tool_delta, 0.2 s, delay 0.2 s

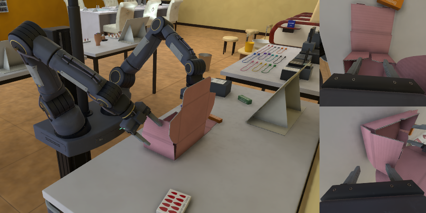R -11 510 859, 67 73 13, 50 -57 65, 76. L 163 545 1088, 1 100 -5, 80 -4 -59, 63. Base. Camera 1409, 1 42 91, 100 -3 0

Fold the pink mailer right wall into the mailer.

R523532549514500493500 L500498510501500500501 B500500500
